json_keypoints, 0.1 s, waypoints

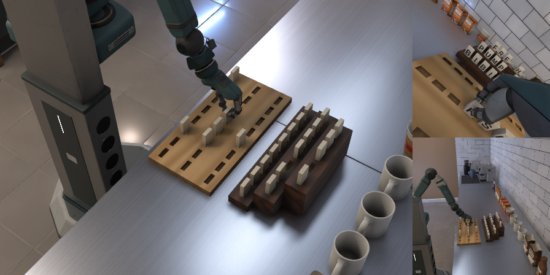R 74 -479 924, 0 0 -100, -1 -100 0, 7, tips 15 35 124, 24 57 125, 6 57 125. Base. Camera -839 -1092 2099, 52 39 -76, 58 -81 -2
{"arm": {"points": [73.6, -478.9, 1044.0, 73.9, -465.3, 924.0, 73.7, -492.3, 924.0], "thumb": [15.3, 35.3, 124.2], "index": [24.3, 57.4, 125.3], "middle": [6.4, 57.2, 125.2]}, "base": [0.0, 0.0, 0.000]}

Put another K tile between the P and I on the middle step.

{"arm": {"points": [65.6, -484.4, 1073.5, 65.7, -474.7, 953.5, 65.7, -494.7, 953.6], "thumb": [16.9, 50.9, 118.9], "index": [22.4, 50.4, 122.7], "middle": [5.7, 49.1, 121.4]}, "base": [-0.3, 0.0, 0.000]}
